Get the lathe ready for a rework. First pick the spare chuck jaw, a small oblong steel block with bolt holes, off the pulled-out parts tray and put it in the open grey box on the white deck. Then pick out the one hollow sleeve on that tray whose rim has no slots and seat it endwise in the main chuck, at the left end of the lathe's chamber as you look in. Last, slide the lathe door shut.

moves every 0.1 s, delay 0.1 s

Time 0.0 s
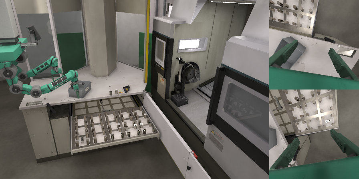C527 R348748710507599512529510405104e260716672 L273739785510599493403509477104e182713769

hold
B500495505
B502483518
B504468534
B506455547
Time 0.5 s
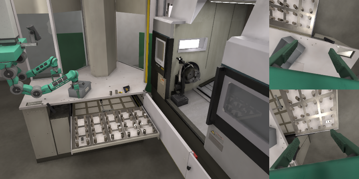C527 R349748712506599512532510406104e261716670 L272739784511599493404509474104e182713766

B507448555
B507447556
B506452551
B505461541
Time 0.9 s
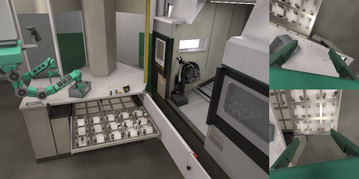C527 R357748715504599513547509412104e276716660 L269739773512599495409509459104e183713742

B503477525
B501492509
hold
hold
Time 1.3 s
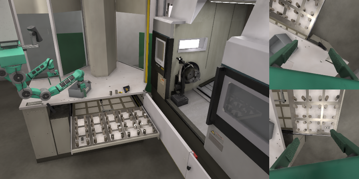C527 R360748716503599513553509416104e285716656 L269739769512599496412509453104e185713730

hold
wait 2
R500502500 L500502500
R500508500e500508500 L500508500e500508500
R500516500e500516500 L500516500e500516500
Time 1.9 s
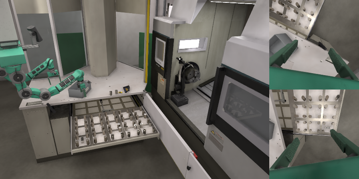C527 R360748716504599513553510415104e285716656 L269739770512599496412509453104e185713730

R500524500e500523500 L500524500e500523500
R500528500e499525499 L500528500e499526500
R500529500e499526499 L500529500e499527500
R500527500e500526500 L500526500e500526500
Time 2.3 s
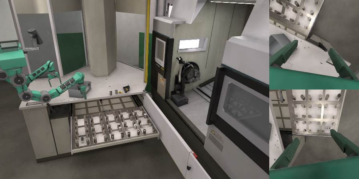C527 R360757716504599513553509416104e285724656 L269748770512599496412509453104e185721730

R500524500e500525500 L500524500e500525500
R500524500e500525500 L500524500e500525500
R500525500e500525500 L500525499e500525500
R500524500e500524500 L500524500e500524500
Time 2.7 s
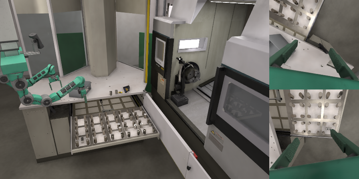C527 R360767716504599513553510415104e285734656 L269758770512599496412509453104e185732730

R500522500e500523500 L500523500e500523500
R500519500e501522500 L500519500e501521500
R500513500e501517501 L500513500e501515501
L500505500
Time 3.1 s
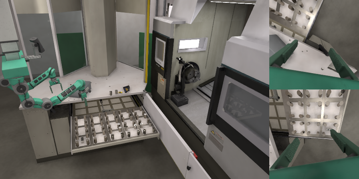C527 R360776716503599513553510416104e285744656 L269767770512599496412509453104e185741730

hold
hold
hold
hold
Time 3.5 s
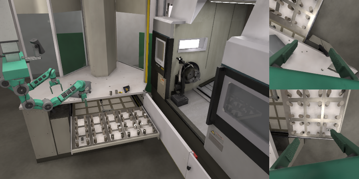C527 R360777716504599513553510415104e285746656 L269768769512599496412509453104e185742730

hold
R500501499
R502504497498501499500
R505509493496502497500
R508514489494504495500
R510519484493505493500
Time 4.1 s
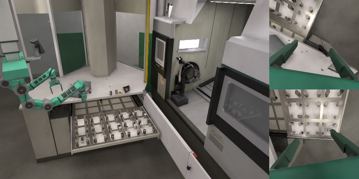C527 R361779715505599511552507415104e285746656 L269768770512599496412509453104e185742730

R513523479490506491500
R516526475488507489500
R518527471487507487500
R520527467486507484500
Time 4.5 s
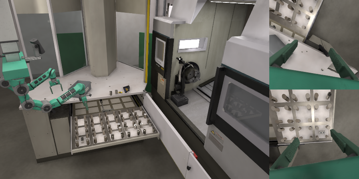C527 R366788707516599497545490411104e282749655 L269768770512599496412509453104e185742730

R520526464484506482500
R521524464483505479500e482511490 Le500501500
R522520464483503476500e480512488
R521516466484500474500e478514486
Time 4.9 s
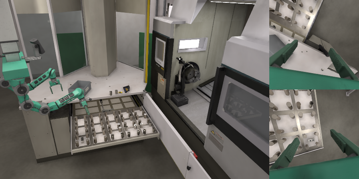C527 R374798694537589475531463413104e276754652 L269768770512599496412509453104e185743730

R519512471484497473500e477515485
R517508478485493472500e476514483
R514506486486489472500e476513482
R511504494487484474500e475512480
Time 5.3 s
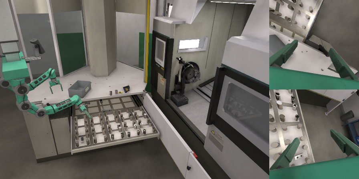C527 R381803682566564459516436425104e268760646 L269768770512599496412509453104e185743730

R508503501487480476500e476510479
R506504505488477480500e477508479
R504508507487475484500e479506480
R502513507486474488500e481505481
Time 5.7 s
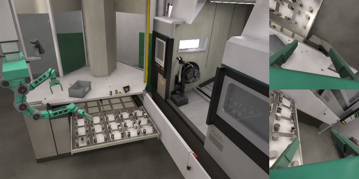C527 R385804681590533470509420440104e259763639 L269768770512599496412509453104e185743730

R497521508486473493500e480504483
R490528510485473497500e480503484
R483534513484472500500e481501486
R477536518482470502500e482500488
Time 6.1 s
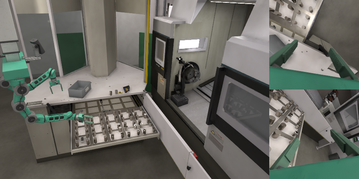C527 R384812684598520499518409462104e251765632 L269768769512599496412509453104e185743730

R473534525479468502500e484499490
R470529532475467501500e488497493 Le500501500
R468525536470465500500
R468522533467465498500
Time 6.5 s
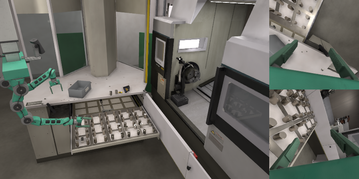C527 R374825694591527532529404498104e245765629 L269768769512599496412509453104e185743730

R467524526465466498500
R467527516465469498500e497496499
R469530504465472499500e497500498 Le499498500
R472532492465474500500e495501498
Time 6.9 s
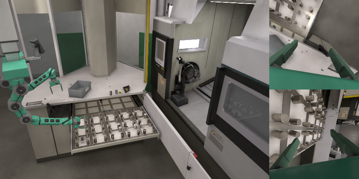C527 R362834705572546553516416551104e244762628 L269768770512599496412509453104e185743730

R477529483466477500500e498497500
R480528476468480501500
R484524471470484501500
R487520468472486501500
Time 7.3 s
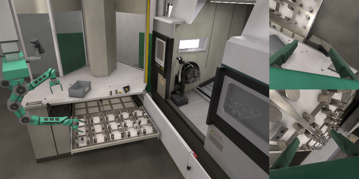C527 R352846699555570546493449586104e243762627 L269768769512599496412509453104e185742730

R490515468475488501500
R493511469478491502500
R495508471480493501500
R497505475483494501500
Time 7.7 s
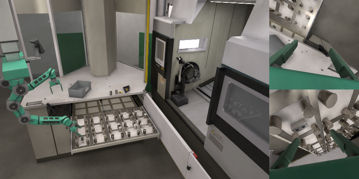C527 R347853687547584528479480596104e242761627 L269768770512599496412509453104e185742730

R497504480487496501500
R498502485491497501500
R499501491
R500500496498499500500
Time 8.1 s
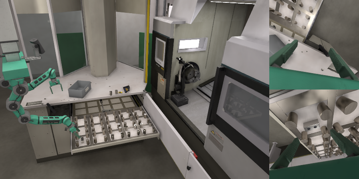C527 R346855678544589514472498596104e242761627 L269768770512599496412509453104e185742730

hold
hold
hold
hold
R502510501500501500496
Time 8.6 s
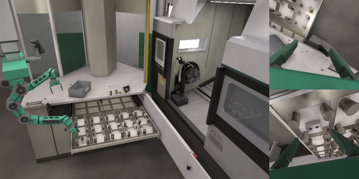C527 R346855677544589513472500596104e242761627 L269768770512599496412509453104e185742730

R504521502
R506529503
R508530503500501500500
R510529503
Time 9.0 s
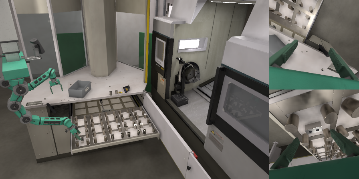C527 R347861678544589513472500596104e245762629 L269768770512599496412509453104e185742730

R511526503
R510521503
R508517502
R506514502
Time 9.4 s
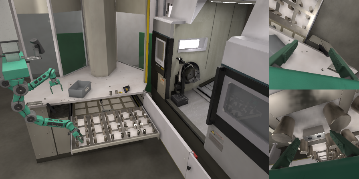C527 R351872679544589512473500596100e254764633 L269768770512599496412509453104e185742730

R505511502
R503506501
R501503500
hold
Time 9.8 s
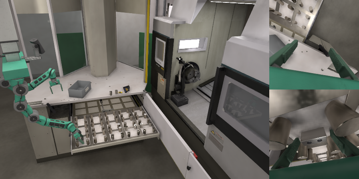C527 R353876680544589512473500596100e258764636 L269768770512599496412509453104e185742730

R500500500500500500460
R500499500500500500460
R500500500500500500460
R500500500
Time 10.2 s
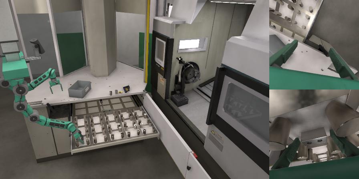C527 R353876680544589512473500596099e258764636 L269768770512599496412509453104e185742730

R500500500500500500460
R500500500500500500460
R500500500500500500460
R500500500500500500460
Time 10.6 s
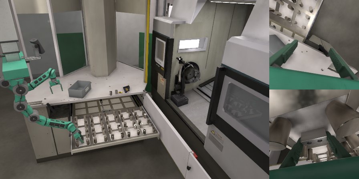C527 R353876680544589512473500596070e258764636 L269768770512599496412509453104e185742730

R500500500500500500490
R500500500500500500490
R500500500500500500490
hold
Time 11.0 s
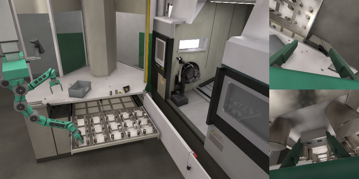C527 R353876680544589512473500596070e258764636 L269768770512599496412509453104e185742730

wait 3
R500488500
R500475500
R502458501500500499500
R503447502
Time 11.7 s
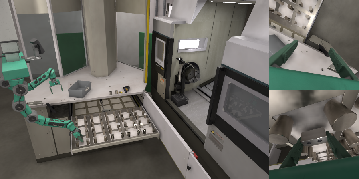C527 R353871679544589512473500596070e256764634 L268768770512599496412509453104e185742730

R502441503
R502439505500499499500
R502441508500498500500
R502440512500498500500
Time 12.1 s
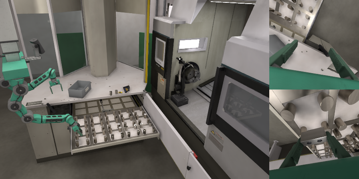C527 R353849680544589512472501596070e248761630 L269768770512599496412508453104e185742730

R501441514500498500500
R500441516500497499500
R500441517501496499500
R501442518501496499500
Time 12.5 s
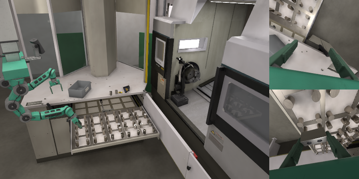C527 R352827686544589514469501595070e245758628 L269768770512599496412508453104e185742730

R501442518500497500500
R500442518500497500500
R500441518500497500500
R500441517500496499500
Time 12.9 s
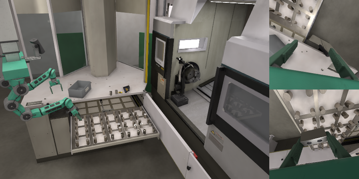C527 R352806692543589516465500594070e246755629 L269768770512599496412509453104e185742730

R500440518501496499500
R500441518501497500500
R500445517500497500500
R500451514500497500500
